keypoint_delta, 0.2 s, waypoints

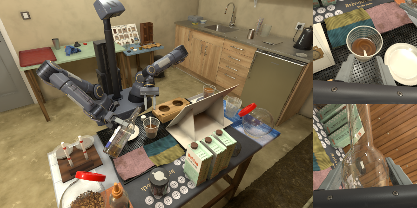R -130 607 651, 84 2 -54, -22 -90 -39, 74. L -33 628 848, 5 69 -72, -100 0 -7, 37. Base. Camera 782, 0 58 82, 100 0 0

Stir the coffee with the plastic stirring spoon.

R486492498508482516504514504 L495480475517536543483536542 B500500500
